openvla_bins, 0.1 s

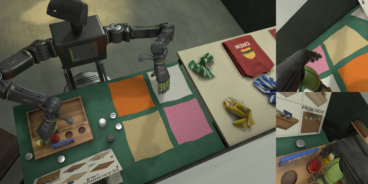R -454 237 1079, -12 44 89, -47 77 -44, 51, tips 15 14 124, 23 80 126, 6 80 125, -10 40 66, -22 39 60. L 106 -46 1167, -11 43 89, -37 -85 37, 96, tips 15 12 123, 21 -106 124, 4 -106 125, -13 -107 122, -28 -104 102. Base. Camera 1216, 11 -44 -89

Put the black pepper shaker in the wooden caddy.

138 124 125 128 128 128 138 128 128 128 128 128 128 128 128 128 128 128 128 128 128 128 128 128 128 128 128 128 255 128 128 128 128 128 128 128 128 128 128 128 128 128 128 128 128 128 128
